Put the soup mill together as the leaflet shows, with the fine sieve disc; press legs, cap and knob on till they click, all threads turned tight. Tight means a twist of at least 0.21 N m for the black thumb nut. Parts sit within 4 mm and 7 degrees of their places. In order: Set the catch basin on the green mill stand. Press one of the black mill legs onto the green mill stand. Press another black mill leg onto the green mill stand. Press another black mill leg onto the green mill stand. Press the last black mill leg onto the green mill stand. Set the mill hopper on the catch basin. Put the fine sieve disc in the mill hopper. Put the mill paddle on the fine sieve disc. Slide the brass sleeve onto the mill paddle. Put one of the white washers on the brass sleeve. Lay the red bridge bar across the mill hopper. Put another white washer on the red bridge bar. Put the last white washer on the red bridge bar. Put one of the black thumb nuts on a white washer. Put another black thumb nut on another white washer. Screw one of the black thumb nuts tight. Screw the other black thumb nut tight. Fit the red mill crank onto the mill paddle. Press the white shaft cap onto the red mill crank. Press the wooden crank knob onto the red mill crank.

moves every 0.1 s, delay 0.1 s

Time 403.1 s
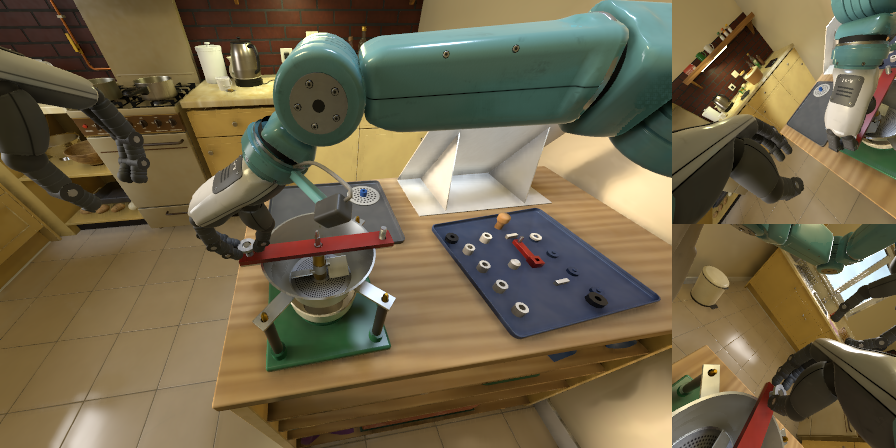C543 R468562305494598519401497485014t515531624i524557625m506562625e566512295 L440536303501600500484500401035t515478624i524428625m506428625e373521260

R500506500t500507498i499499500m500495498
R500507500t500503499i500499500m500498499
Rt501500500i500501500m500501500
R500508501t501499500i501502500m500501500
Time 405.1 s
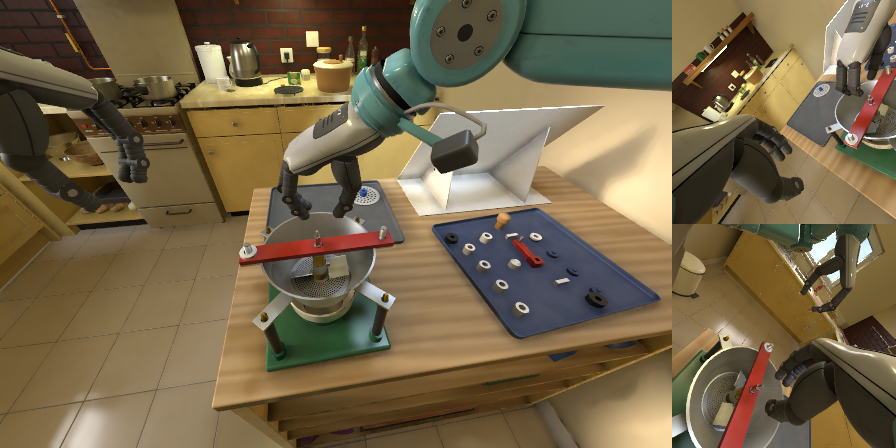C543 R497552315499599516401497511030t515524624i524569625m507569625e590509287 L440536303501600500484500401035t515478624i524428625m506428625e373521260

R552511516498512499500e535511481
R552512516497512499500e533514481
R552512517498512500500e530514480
R552513517498512500500e528514479
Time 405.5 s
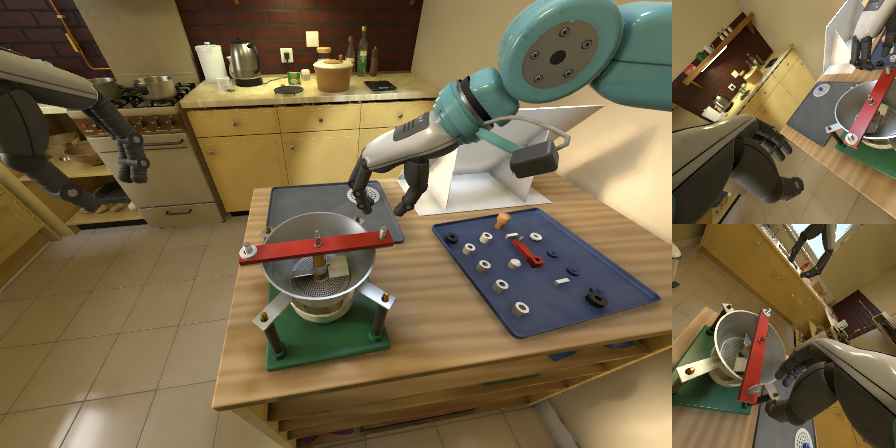C543 R519557322501599512404498529030t515524624i524569625m507569625e606514279 L440536303501600500484500401035t515478624i524428625m506428625e373521260

R552514516498512500500e525514479
R551515517498512500500
R551515517498512500500
R551516516498513500500
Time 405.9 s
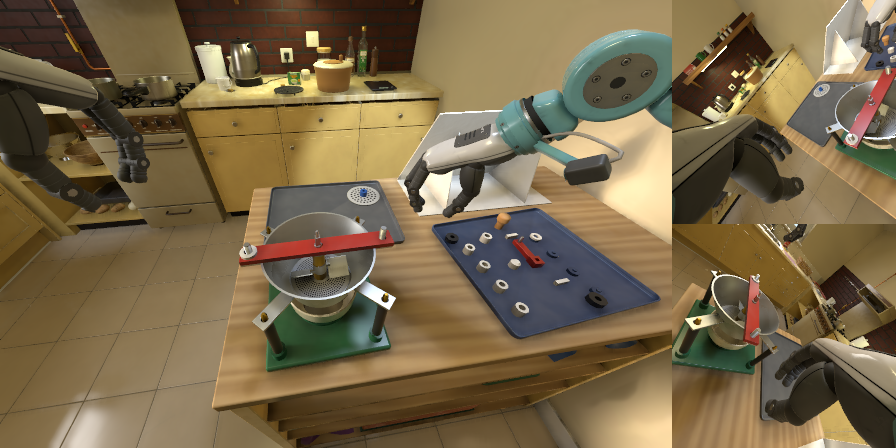C543 R541563329502600509411498546030t515524624i524569625m507569625e617521270 L440536303501600500484500401035t515478624i524428625m506428625e373521260

R551516516498513500500
R551516516498512500500e512511484
R551516516499512501500e510509486
R551517517499512501500
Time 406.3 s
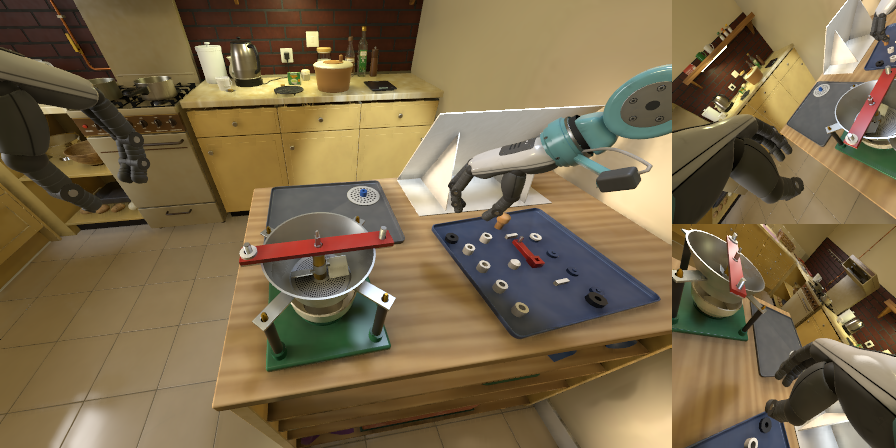C543 R563569336503600505421499561030t515524624i524569625m507569625e624527263 L440536303501600500484500401035t515478624i524428625m506428625e373521260

R551518516499512500500
R550518516498512500500
R550518516498513501500
R550519516499513501500
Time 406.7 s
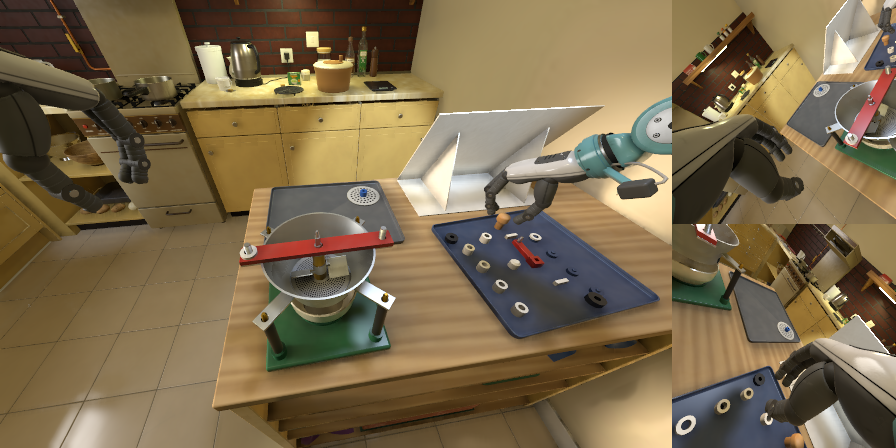C543 R585577343502600502433500574030t515524624i524569625m507569625e627532259 L440536303501600500484500401035t515478624i524428625m506428625e373521260

R550519516499512501500e500505501
R550520516499511501500e498505505
R549521516500509500500e496507510
R547522515500505500500
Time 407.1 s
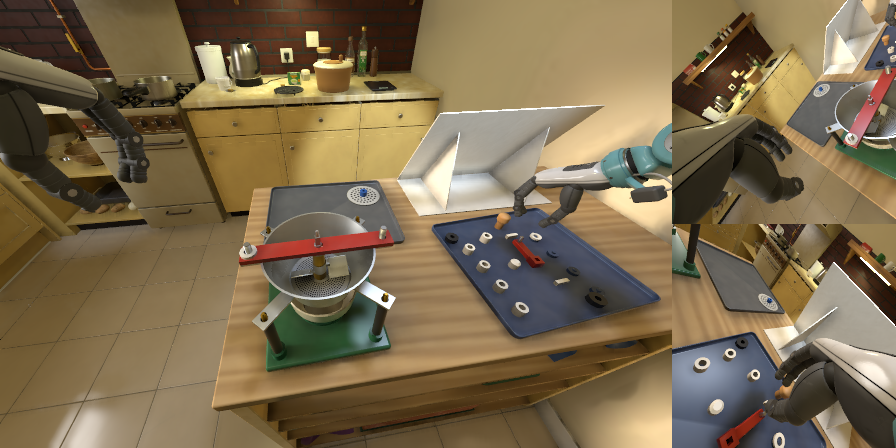C543 R607585350500600500448500585030t515524624i524569625m507569625e627534260 L440535303501600500484500401035t515478624i524428625m506428625e373521260

R540520513500502500500
R532520510
R519514506
R508508502
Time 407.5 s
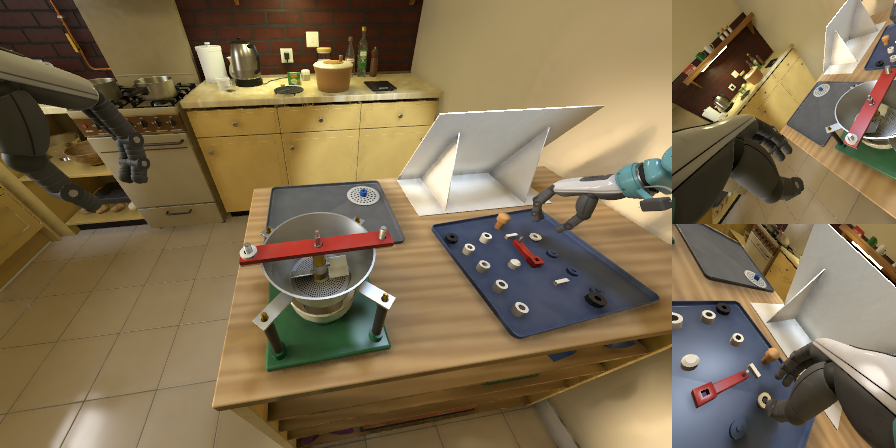C543 R624594355499600500452500587030t515524624i524569625m507569625e623540267 L440536303501600500484500401035t515478624i524428625m506428625e373521260

hold
R501501500
hold
hold
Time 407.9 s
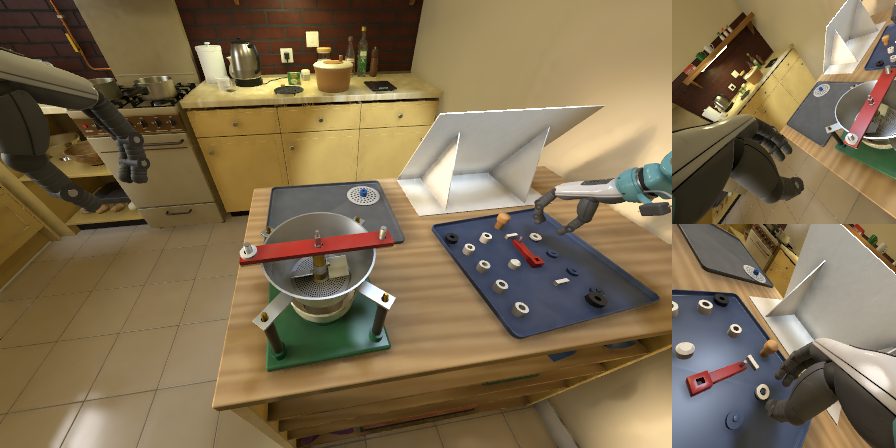C543 R626596356500600500452500588030t515524624i524569625m507569625e623541268 L440536303501600500484500401035t515478624i524428625m506428625e373521260

hold
R495508501
R492517502
R493522502500501499500
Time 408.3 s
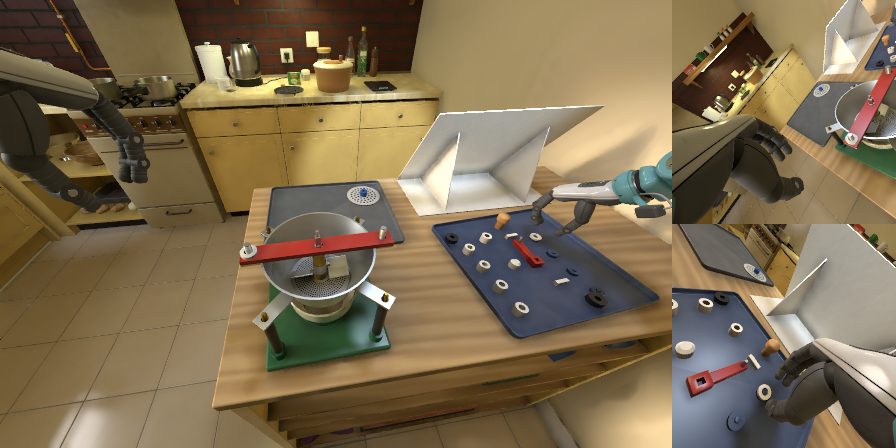C543 R625599356500600500452500588030t515524624i524569625m507569625e623541268 L440536303501600500484500401035t515478624i524428625m506428625e373521260

R496522501
R499516500
R500508500t500501500i500498500m500498500
Rt500504500i500496500m500495500
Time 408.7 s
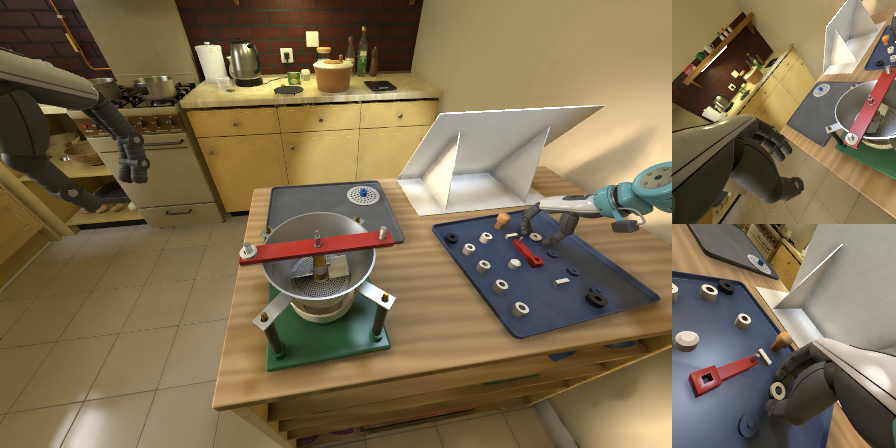C543 R623606357500600500453501588030t515524624i524569625m507569625e622545269 L440536303501600500484500401035t515478624i524428625m506428625e373521260

R500501500i500496500
R500501500t500504500i500496500m500495500
Rt500503500i500496500m500495500
Rt500503500i500496500m500495500
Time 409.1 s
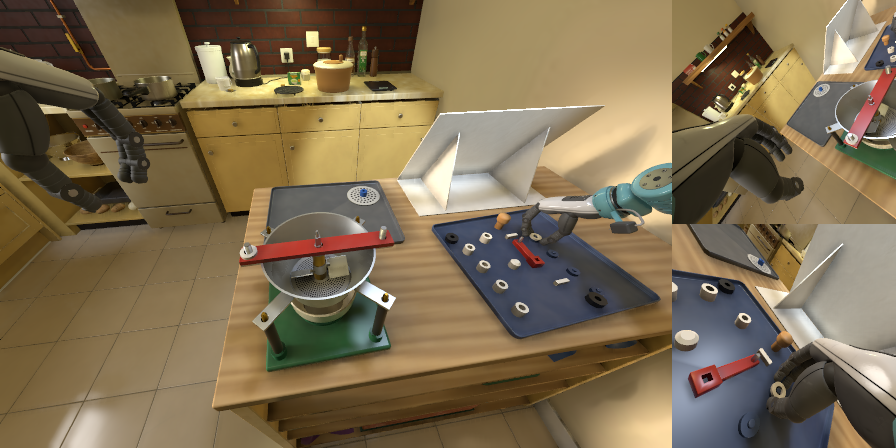C543 R623607357500600500453500588021t515528624i524565625m507563625e622545269 L440536303501600500484500401035t515478624i524428625m506428625e373521260

Rt500499500i500495500m499500500
Ri500495500m500501500
Rt500504499i500499499m500498499
R500500499500500500500t501509498i499499499m500495498
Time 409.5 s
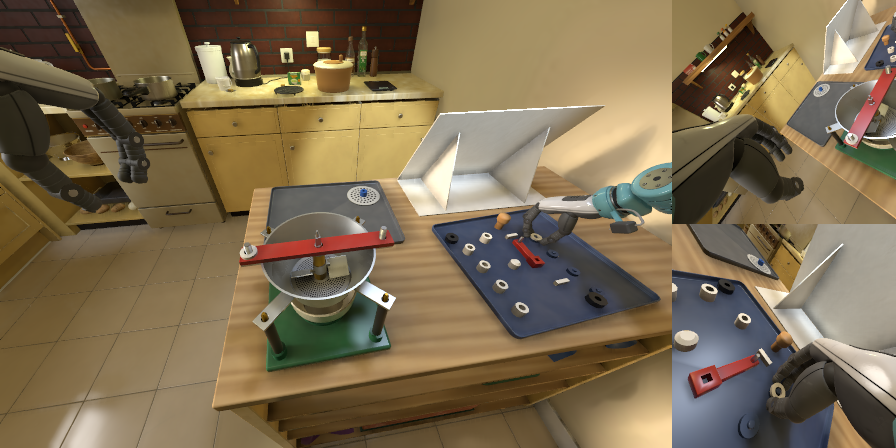C543 R623606357500600500453500588020t515527624i524561626m506563625e622545269 L440536303501600500484500401035t515478624i524428625m506428625e373521260

R498491499500501500500t501512497i499498499m500494498
R493479497500502500500t501507499m500496499e506487492
R481470493500504500500t500505499e509478483
R468468488500506500500
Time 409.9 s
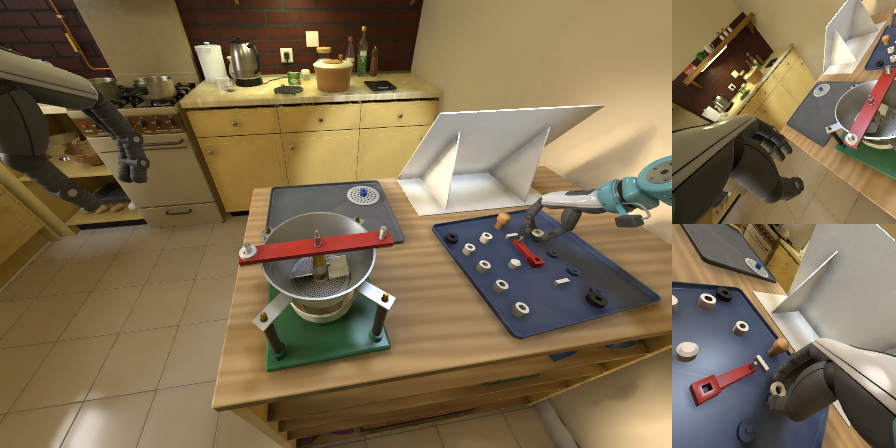C543 R621601355501600500455500589017t516530624i524562625m507561625e623542267 L440536303501600500484500401035t515478624i524428625m506428625e373521260

R460469485500507500500t500507499
R457473484500507500500t500508498i499496499m500496498
R455475484500507501500t501509497m499495498
R454476483500507501500i499495498
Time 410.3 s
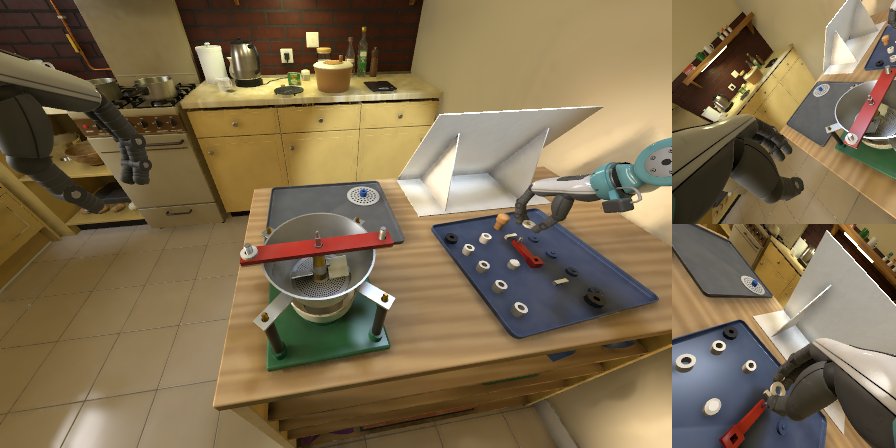C543 R604589349501600500464500593017t515530624i524562625m507561625e628535258 L440536304501600500484500401035t515478624i524428625m506428625e373521260

R453477483500507501500
R453478483499507501500e498487500 Le500501500
R453480483499507501500e496486504
R453480483500507500500e493486509
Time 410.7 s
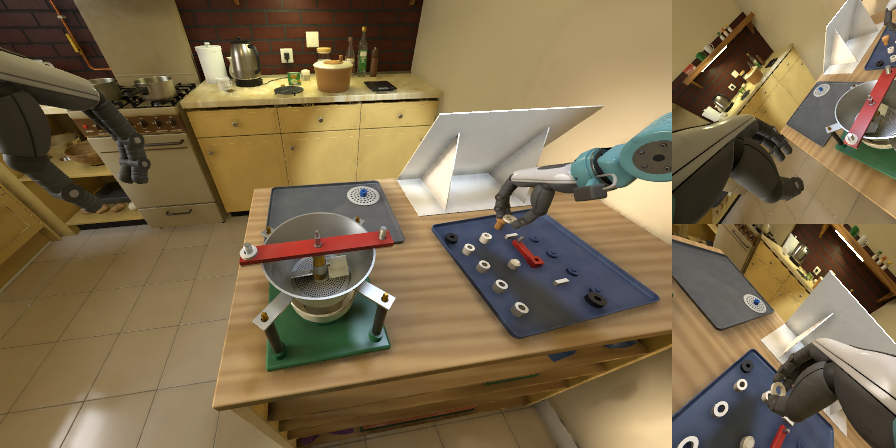C543 R584579342501600500473500596016t516530624i523562625m506561625e628530256 L440536303501600500484500401035t515478624i524428625m506428625e373520260

R453480483500507500500e491484512
R453481482499508501500e487479515
R453481483499508501500
R452482483500507500500t499509498
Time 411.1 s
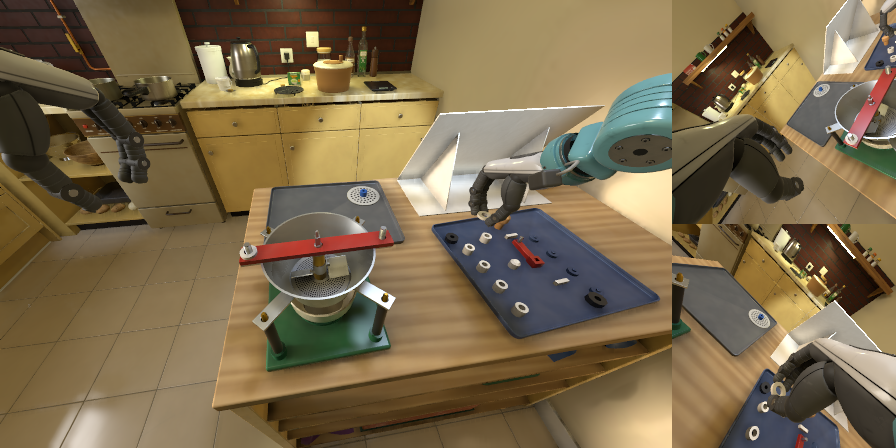C543 R564570334501600500484500599016t516530624i523562625m506561625e624523260 L440536303501600500484500401035t515478624i524428625m506428625e373520260

R452482482500507500500
R452483482499507501500
R452484482499507501500e467471521
R452484482500507500500e461469520
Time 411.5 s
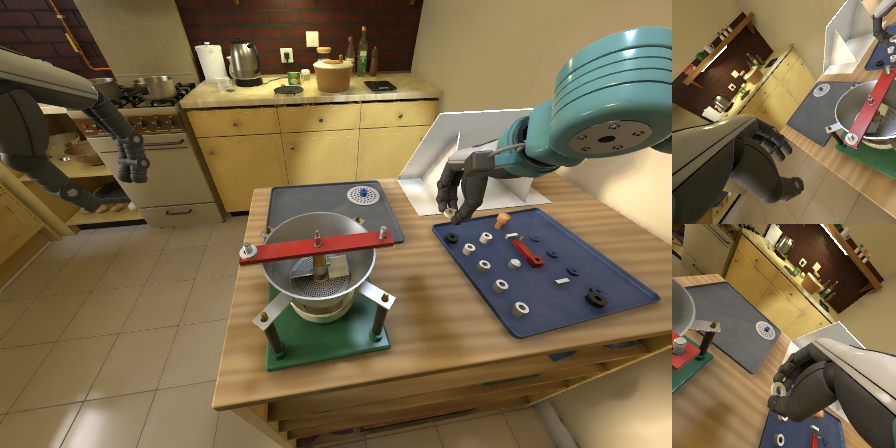C543 R544563326501600500494500600016t515530624i523562625m506561625e614513270 L440536303500600500484500401035t515478624i524428625m506428625e373520260

R451485482500506500500e458472519
R452488482500504501500e457476516
R458493485
R466498487500501500500
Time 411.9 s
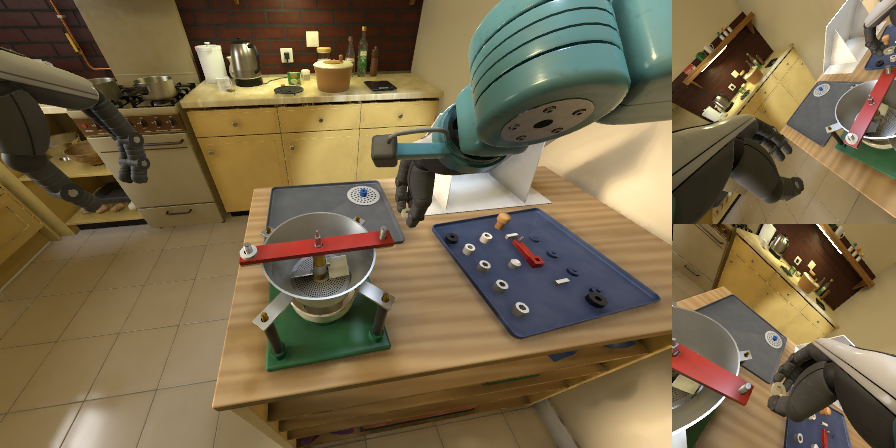C543 R524557318501600500502500600016t515530624i523562625m506561625e597501277 L440536303500600500484500401035t515478624i524428625m506428625e373520260

R480501493
R492503497
hold
hold
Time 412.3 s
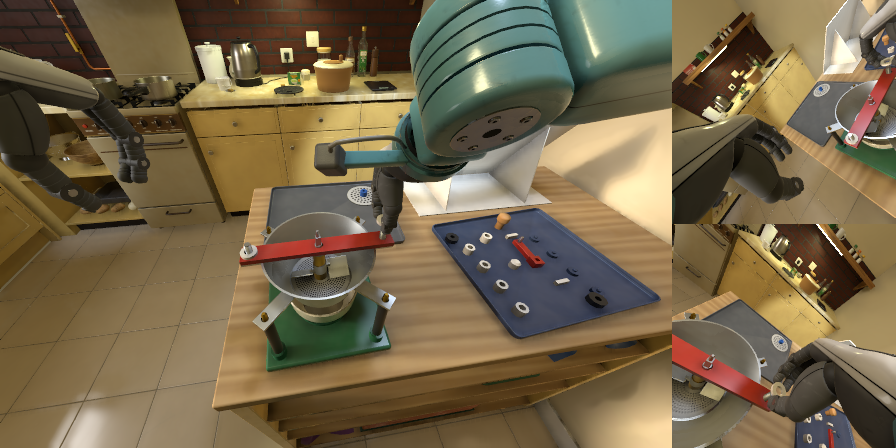C543 R516558316501600500503500600016t515530624i523562625m506561625e587498281 L440536303501600500484500401035t515478624i524428625m506428625e373520260

hold
hold
hold
R500503500
R499506500
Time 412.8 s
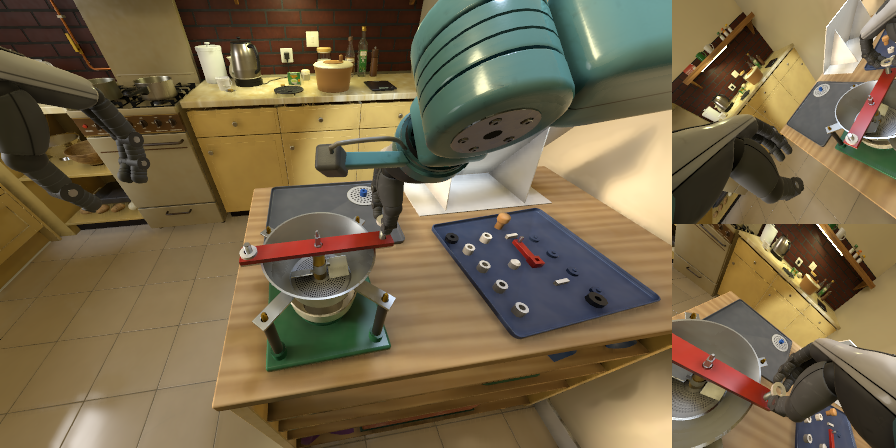C543 R516558316501600500503500600016t515530624i523562625m506561625e588498281 L440536303501600500484500401035t515478624i524428625m506428625e373521260

R499507500
R500507500
R500506500
R500504500
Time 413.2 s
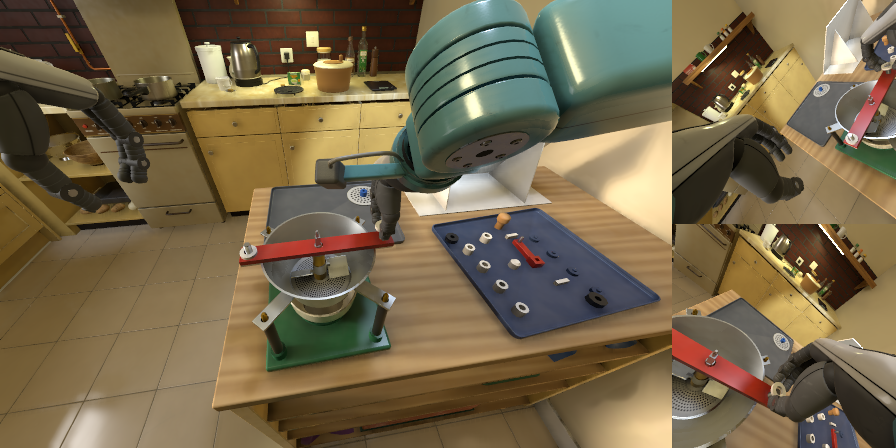C543 R516561316501600500503500600016t515530624i523562625m506561625e587499282 L440536303501600500484500401035t515478624i524428625m506428625e373521260

hold
hold
hold
R500505500
R500510500
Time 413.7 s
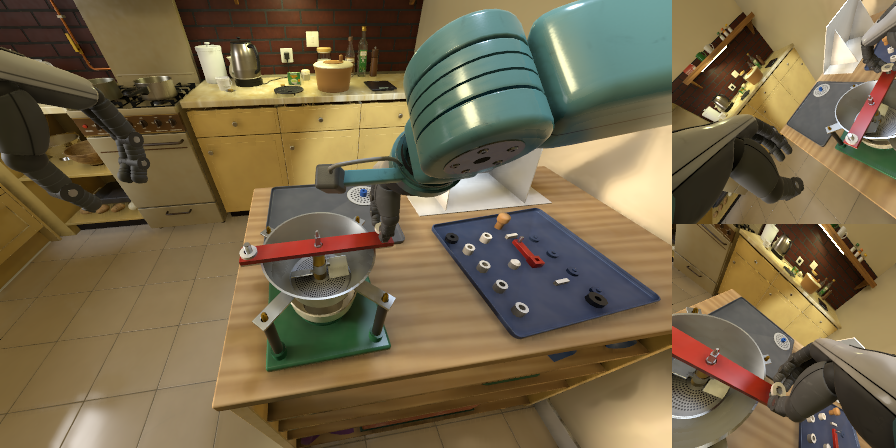C543 R516562316501600500503500600016t515530624i523562625m506561625e587499282 L440536303501600500484500401035t515478624i524428625m506428625e373521260

R500509500
R500505500t501507499i500497500m500497499
R500505499t500502499i500499500m500499500
R500505499t500500499i500501500m500501501
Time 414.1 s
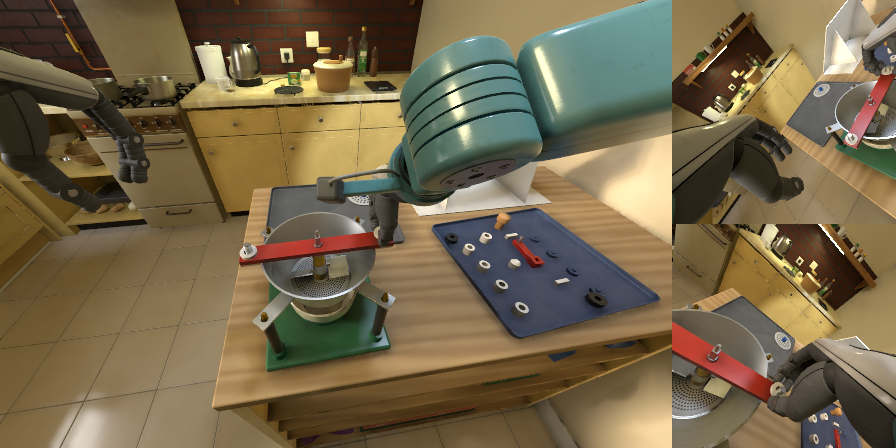C543 R516564316501600501503499600016t515530624i524561625m506560624e587500283 L440536303501600500484500401035t515478624i524428625m506428625e373521260

Rt500499500i500502500m500502501
Rt500499500i500503500m500503501
Rt500499500i500503500m500504501
Rt500496500i500505500m500510502
